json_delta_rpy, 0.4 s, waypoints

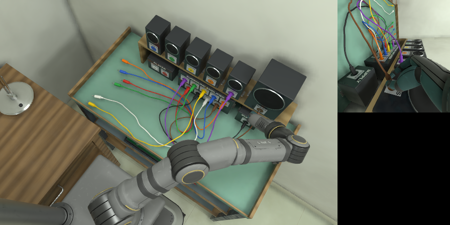R 574 -207 173, 64 7 -77, -4 100 6, 1, tips 12 30 105, 14 50 105, 5 37 54. Base. Camera 111 -148 1062, 32 21 -92, 56 -83 0

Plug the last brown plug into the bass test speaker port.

{"arm": {"position": {"x": 1.7, "y": 1.1, "z": 2.0}, "rotation": {"roll": -0.4, "pitch": 2.3, "yaw": -2.6}, "grip": 0.00, "thumb": {"thumb_x": 1.0, "thumb_y": 13.2, "thumb_z": -5.1}, "index": {"index_x": 1.0, "index_y": -12.0, "index_z": -4.0}, "middle": {"middle_x": 0.0, "middle_y": 1.1, "middle_z": -2.2}}, "base": {"forward": 0.0, "left": -0.2, "turn_left": 0.0}}
